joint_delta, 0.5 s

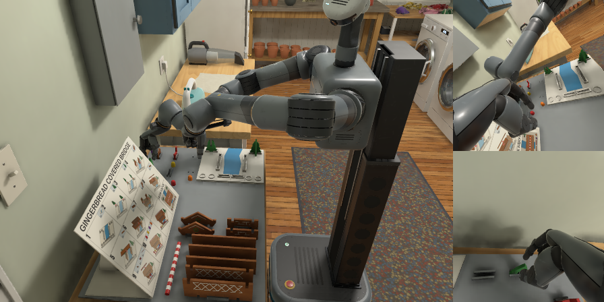R joints 69 19 -69 57 43 -65 93, 760 1 870, 0 28 -96, 87 -47 -13, 9, tips 17 28 123, 25 64 125, 6 44 75, -13 40 67. L joints 107 86 -107 124 119 -36 -22, 532 156 1007, -1 -1 -100, -43 90 0, 7, tips 17 -30 123, 25 -63 125, 6 -44 75, -13 -40 67. Torso joints 642. Base. Camera 346 1065 1638, 8 -82 -56, -100 -9 -1

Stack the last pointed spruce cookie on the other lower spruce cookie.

R494491495484494513502491t500508500i500493500m500500500r500500500 L500500500500500500500501t500500500i500500500m500500500r500500500 B500500500
